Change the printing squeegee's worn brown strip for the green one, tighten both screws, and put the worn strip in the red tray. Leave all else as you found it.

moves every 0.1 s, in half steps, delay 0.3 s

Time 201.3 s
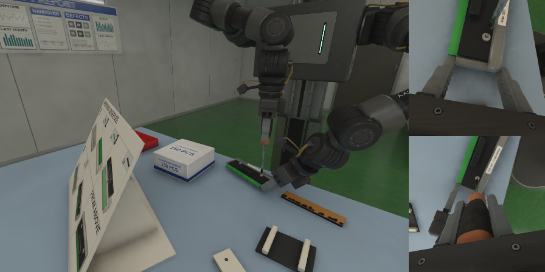C521 R547565399500600500533500594029e504472434 L553601390465579550582501557058e630511352

R454464558500474500500e446458541 L502496500500500500500
R439468574500454500500 L508484490
R432470581500436500500 L519474477
R434472581502418500500 L539468456494498493500
R438474578502406502500 L558470439487494487500
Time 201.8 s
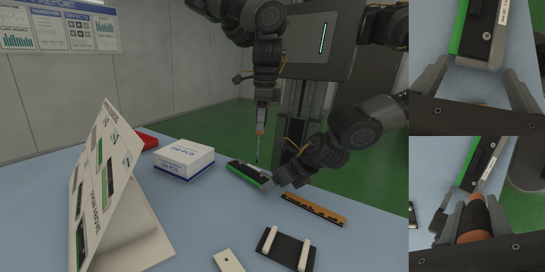C521 R539556409500600499515501599029e494460442 L554600389465579550582500557076e631510351

R441474575500402502500e446464568 L569472427475490479500e530436481
R439474576500400500500e446466576 L576476421465486471500
R435474576502404500500e445470582 L576476419462486470500
R432474581502410500500 L572476422467488475500
R434474581500428500500 L557480438479492482500
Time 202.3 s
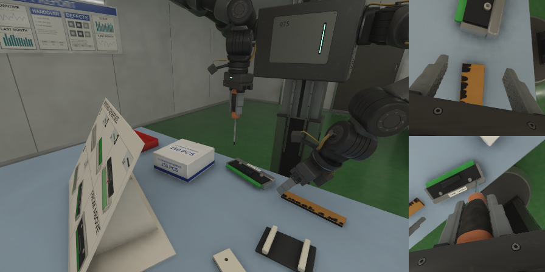C521 R524550427500600499446500584029e478451460 L567594376471588538579499562076e640497347

R439474576500446500500 L544486457488494491500
R454480558500466502500 L524494478495498495500
R468486540502482502500
R484494520502492500500
R493498506
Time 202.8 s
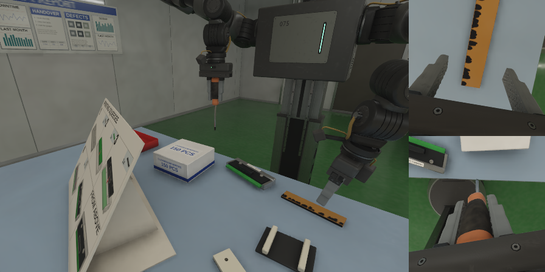C521 R508544447500600499406501534029e465448485 L581589360484597516573501568076e645488345

hold
hold
hold
L497518505500498500476
L494536508
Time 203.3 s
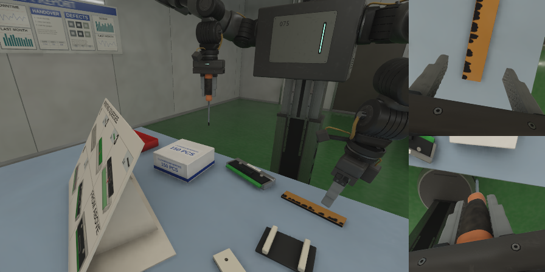C521 R505542451500600500404500529029e464448489 L582589359485597516573500568076e645488345

L494546508500498500500
L493544506
L497536505
L498526502
L500520502
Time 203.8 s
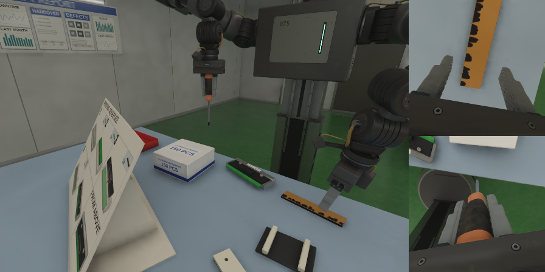C521 R505542451500600500404500529029e464447488 L580596361485597516572500569052e642494346

L498518500
hold
L500504500
L502500500500498500500
hold
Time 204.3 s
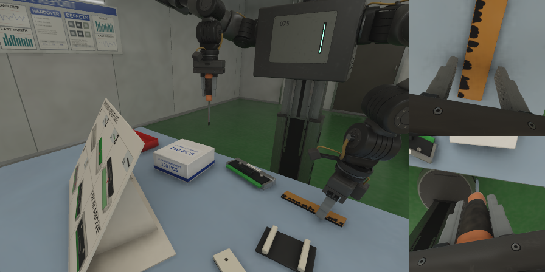C521 R505542451500600500404500529029e464448488 L580602361485597516572500569052e641498347

hold
L500500500500500500460
L500500500500500500460
L500500500500500500460
L500500500500500500460
